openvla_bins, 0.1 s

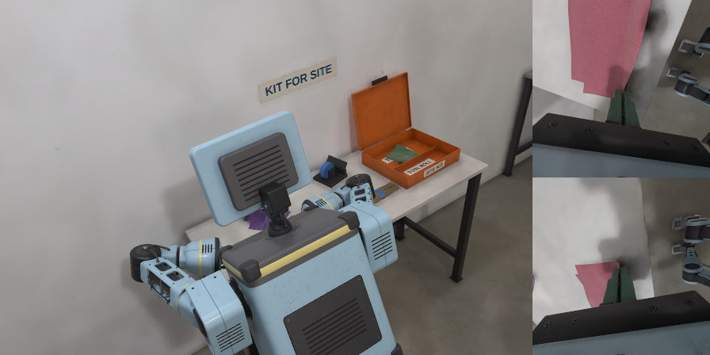R 106 322 1619, 1 68 73, 51 62 -59, 2. L -83 405 1541, -1 67 75, 50 65 -57, 2. Base. Camera 1213, -13 -82 -56

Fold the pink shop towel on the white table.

126 124 128 127 129 127 0 126 124 128 126 128 128 0 128 128 128
